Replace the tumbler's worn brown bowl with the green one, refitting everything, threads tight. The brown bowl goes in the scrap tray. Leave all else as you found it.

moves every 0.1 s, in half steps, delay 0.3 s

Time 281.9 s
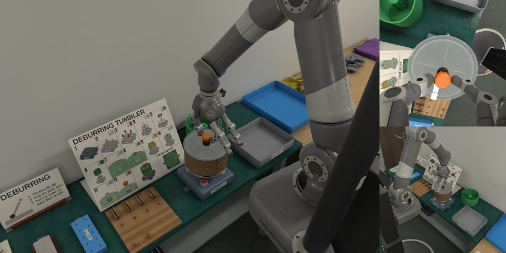C540 R512694471500600500576500435033t500470676i530624657m500527679r470624657e560553421

R500498500500426500500i500492506m500461481r500492506
R500498500500400500500i500492506r500492506
R500498500500396500500i500492505m500462482r500492505
R500498500500396500500i500492505r500492505
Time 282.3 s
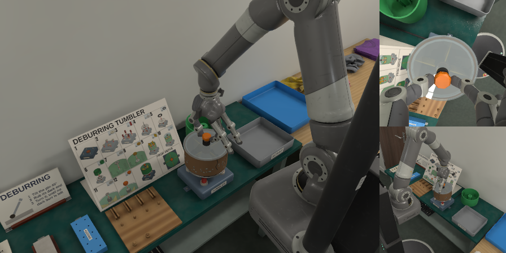C540 R512694471500600500586500448029t500472675i530616663m500525677r470616663e560553421

R500498500500394500500i500492505r500492505
R500498500500396500500i500492505r500492505e520502518
R500498500500396500500i500492504r500492504
R500498500500396500500i500491504r500491504
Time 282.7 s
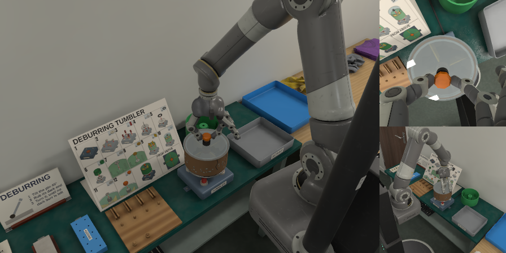C540 R512694471500600500596500527029t500472675i530607670m500525677r470607670e563554424

R500498500500394500500
R500498500500394500500
R500498500500396500500
R500498500500396500500e524508521
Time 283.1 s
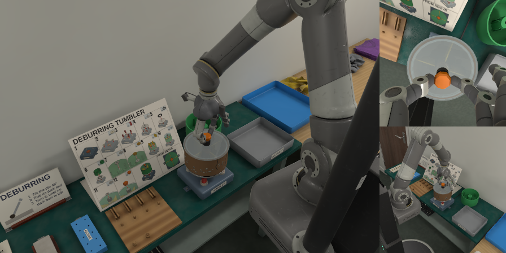C540 R512694471500600500546500589029t500472675i530597675m500525677r470597675e567554428

R500498500498394501500
R500498500498394501500
R500498500500396500500
R500498500500396500500
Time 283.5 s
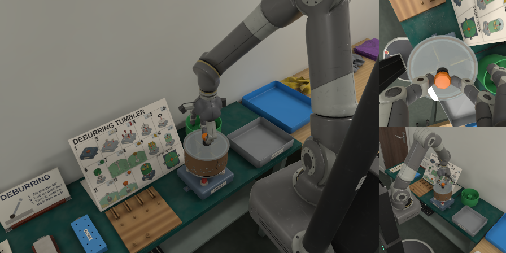C540 R512694471500600500467500594029t500472675i530595676m500525677r470595676e571556431

R500498500500396500500e523512523
R500498500500396500500
R500498500500394500500
R501498497500394500500
